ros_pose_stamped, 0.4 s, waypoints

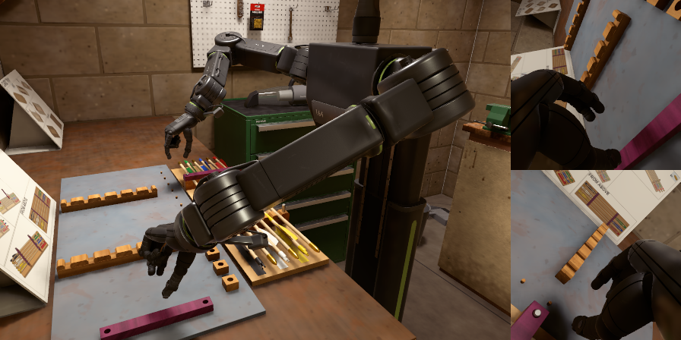R 487 -222 110, 10 4 -99, 99 8 10, 20, tips 12 16 105, 12 63 106, 5 36 62, -8 33 55, -18 33 50. L 641 274 85, 43 -3 -90, -8 99 -7, 40, tips 13 -13 104, 20 -66 105, 6 -65 105, -8 -34 56, -18 -33 50. Base. Camera 716 748 445, -41 -84 -36, -90 43 1
right_pose: {position: {x: 0.4868, y: -0.2220, z: 0.1097}, orientation: {x: 0.677, y: 0.734, z: 0.047, w: 0.024}}
right_gripper: {position: 0.0205}
right_thumb: {thumb_x: 0.0123, thumb_y: 0.0164, thumb_z: 0.1046}
right_index: {index_x: 0.0124, index_y: 0.0629, index_z: 0.1056}
right_middle: {middle_x: 0.0055, middle_y: 0.0361, middle_z: 0.0617}
right_ring: {ring_x: -0.0079, ring_y: 0.0335, ring_z: 0.0552}
right_little: {little_x: -0.0178, little_y: 0.0327, little_z: 0.0498}
left_pose: {position: {x: 0.6409, y: 0.2743, z: 0.0849}, orientation: {x: -0.047, y: 0.974, z: -0.023, w: 0.219}}
left_gripper: {position: 0.0399}
left_thumb: {thumb_x: 0.0125, thumb_y: -0.0130, thumb_z: 0.1044}
left_index: {index_x: 0.0199, index_y: -0.0659, index_z: 0.1054}
left_middle: {middle_x: 0.0055, middle_y: -0.0652, middle_z: 0.1049}
left_ring: {ring_x: -0.0081, ring_y: -0.0335, ring_z: 0.0556}
left_little: {little_x: -0.0177, little_y: -0.0328, little_z: 0.0498}
base: {forward: 0.0000, left: 0.0000, turn_left: 0.000}

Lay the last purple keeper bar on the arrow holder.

right_pose: {position: {x: 0.4929, y: -0.2230, z: 0.1113}, orientation: {x: 0.706, y: 0.709, z: 0.001, w: 0.002}}
right_gripper: {position: 0.0208}
right_thumb: {thumb_x: 0.0124, thumb_y: 0.0158, thumb_z: 0.1047}
right_index: {index_x: 0.0123, index_y: 0.0634, index_z: 0.1056}
right_middle: {middle_x: 0.0055, middle_y: 0.0362, middle_z: 0.0616}
right_ring: {ring_x: -0.0079, ring_y: 0.0336, ring_z: 0.0548}
right_little: {little_x: -0.0174, little_y: 0.0326, little_z: 0.0498}
left_pose: {position: {x: 0.6502, y: 0.2781, z: 0.0829}, orientation: {x: 0.000, y: 0.979, z: -0.002, w: 0.206}}
left_gripper: {position: 0.0397}
left_thumb: {thumb_x: 0.0125, thumb_y: -0.0133, thumb_z: 0.1044}
left_ring: {ring_x: -0.0082, ring_y: -0.0347, ring_z: 0.0539}
left_little: {little_x: -0.0175, little_y: -0.0327, little_z: 0.0499}
base: {forward: 0.0000, left: -0.0001, turn_left: 0.000}
